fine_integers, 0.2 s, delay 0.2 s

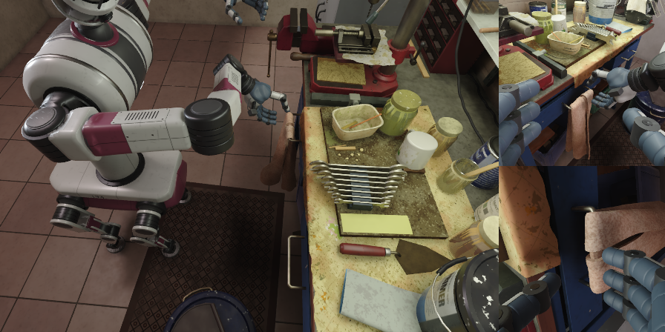R 664 91 831, 71 0 -70, -70 1 -71, 40, tips 0 -30 145, 23 28 146, 0 28 146, -23 28 146. L 547 329 1039, 58 -74 -34, -79 -61 0, 80, tips 0 49 145, 23 -48 147, 0 -48 147, -23 -48 147. Camera 620 -621 1538, -5 56 -83, 100 8 0
66368,9118,83124,-17515,17595,-7284,3997,0,-2954,14482,2303,2783,14642,0,2813,14643,-2303,2819,14645,54700,32914,103874,20035,-9769,13972,7962,0,4930,14503,2303,-4781,14663,0,-4803,14651,-2303,-4771,14676

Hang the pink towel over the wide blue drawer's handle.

60771,7444,89508,-17531,17629,-7305,4944,0,-3441,14483,2303,3198,14645,0,3205,14645,-2303,3198,14647,54688,32915,103879,20039,-9778,13976,8044,0,4936,14500,2303,-4820,14662,0,-4841,14650,-2303,-4809,14675
